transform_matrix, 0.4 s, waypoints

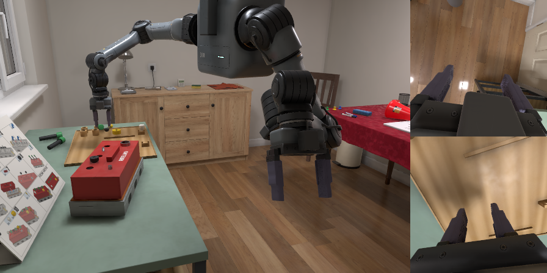R 398 -499 117, 0 1 -100, -96 28 0, 46. L 220 595 227, 16 41 -90, 98 -19 9, 94. Base. Camera 634 980 511, -45 -84 -31, -88 47 1
right matrix: -0.281 -0.960 0.004 0.398 -0.960 0.281 0.009 -0.499 -0.010 -0.002 -1.000 0.117; gripper: 0.046
left matrix: 0.134 0.977 0.163 0.220 0.890 -0.191 0.414 0.595 0.436 0.089 -0.896 0.227; gripper: 0.094
base: 0.000 0.000 0.000

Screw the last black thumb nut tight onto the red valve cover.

right matrix: -0.051 -0.999 0.006 0.364 -0.999 0.051 0.001 -0.647 -0.001 -0.006 -1.000 0.098
left matrix: 0.134 0.978 0.162 0.221 0.890 -0.191 0.414 0.595 0.436 0.089 -0.896 0.227
